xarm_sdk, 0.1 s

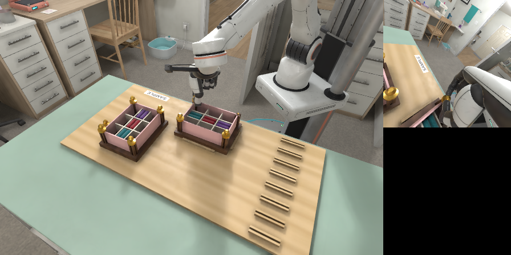R 588 83 86, 1 0 -100, -31 -95 -1, 4, tips 24 47 152, 26 81 154, 9 64 89, -14 61 79, -31 56 79. Camera 853 740 632, -25 -67 -70, -94 35 1
arm.set_servo_cartesian([587.8, 82.7, 85.7, -179.7, -0.5, -18.0])
arm.set_gripper_position(24)
arm.move_thumb(24.3, 47.3, 152.4)
arm.move_index(26.2, 81.1, 154.4)
arm.move_middle(9.3, 63.9, 88.7)
arm.move_ring(-14.3, 60.9, 79.4)
arm.move_little(-30.7, 55.6, 78.9)

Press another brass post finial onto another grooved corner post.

arm.set_servo_cartesian([587.8, 83.4, 87.8, -179.8, -0.1, -17.9])
arm.set_gripper_position(0)
arm.move_thumb(25.3, 53.3, 151.2)
arm.move_index(27.2, 75.1, 152.3)
arm.move_middle(9.3, 63.9, 88.6)
arm.move_ring(-14.5, 61.2, 78.9)
arm.move_little(-29.8, 55.4, 79.3)
